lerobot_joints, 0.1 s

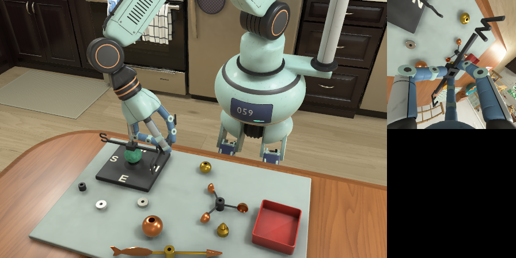R joints 28 36 88 30 69 -140, 467 -144 198, -5 48 -87, -9 87 49, 24, tips 0 -18 133, 19 9 151, -19 9 151. Torso joints 275. Base. Camera 1069 143 720, -76 -27 -59, -33 94 -1
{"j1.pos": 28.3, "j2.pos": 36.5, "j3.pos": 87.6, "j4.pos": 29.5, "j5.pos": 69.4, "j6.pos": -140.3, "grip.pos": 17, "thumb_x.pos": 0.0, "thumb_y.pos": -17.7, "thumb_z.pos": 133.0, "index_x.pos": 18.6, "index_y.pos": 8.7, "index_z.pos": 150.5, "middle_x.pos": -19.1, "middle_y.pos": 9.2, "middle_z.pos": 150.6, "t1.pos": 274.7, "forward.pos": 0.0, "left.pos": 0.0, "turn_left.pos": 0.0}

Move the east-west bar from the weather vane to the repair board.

{"j1.pos": 24.0, "j2.pos": 40.1, "j3.pos": 87.4, "j4.pos": 30.9, "j5.pos": 65.2, "j6.pos": -140.0, "grip.pos": 6, "thumb_x.pos": 0.0, "thumb_y.pos": -17.0, "thumb_z.pos": 132.7, "index_x.pos": 9.9, "index_y.pos": 6.0, "index_z.pos": 147.6, "middle_x.pos": -9.8, "middle_y.pos": 6.0, "middle_z.pos": 147.4, "t1.pos": 274.7, "forward.pos": 0.0, "left.pos": -0.1, "turn_left.pos": 0.0}
